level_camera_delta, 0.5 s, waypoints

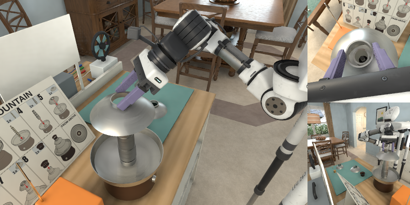R -78 303 407, -71 68 -15, -20 0 98, 55. Base. Camera 654, 0 62 79, 100 0 0

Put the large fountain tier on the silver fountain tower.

R499599500500500500485 B500500500
